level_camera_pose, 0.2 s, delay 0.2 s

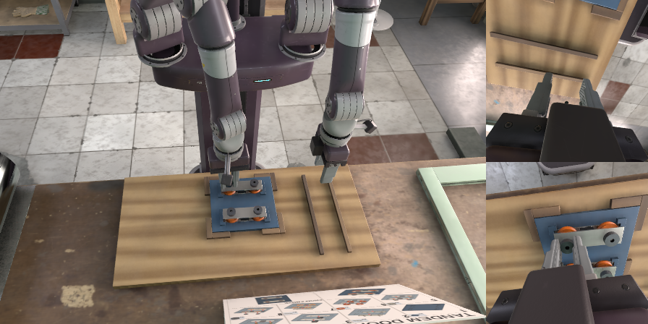R -14 828 583, 0 100 1, 99 0 17, 21. L 223 760 575, 1 100 0, -13 0 99, 45. Base. Camera 899, 2 79 62, 100 -3 0
R497707396500600501599500517021 L556690394501600500487500599045 B500500500

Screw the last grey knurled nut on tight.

R497708396500600501599500517000
